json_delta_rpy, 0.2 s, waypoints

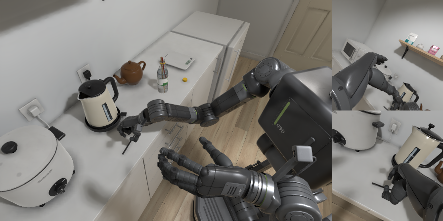R 584 -266 69, 23 17 -96, 75 -66 6, 9, tips 18 30 106, 18 64 107, 6 43 74, -10 40 66, -22 39 59. L 444 24 412, 37 -91 -18, -89 -29 -35, 96, tips 15 12 123, 21 -106 124, 4 -106 125, -13 -107 122, -28 -104 102. Camera 541 217 766, -17 -65 -74, -97 25 1

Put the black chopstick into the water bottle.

{"right": {"position": {"x": 23.2, "y": 12.9, "z": -24.1}, "rotation": {"roll": -3.4, "pitch": 6.3, "yaw": 2.8}, "thumb": {"thumb_x": 0.0, "thumb_y": -0.6, "thumb_z": 0.0}, "index": {"index_x": 0.0, "index_y": -0.1, "index_z": -0.1}, "middle": {"middle_x": 0.0, "middle_y": 0.1, "middle_z": 0.0}, "ring": {"ring_x": 0.0, "ring_y": -0.2, "ring_z": -0.2}, "little": {"little_x": 0.5, "little_y": -0.1, "little_z": -0.8}}, "left": {"position": {"x": 0.5, "y": 0.3, "z": -0.2}, "rotation": {"roll": 0.0, "pitch": -0.1, "yaw": -0.1}}}
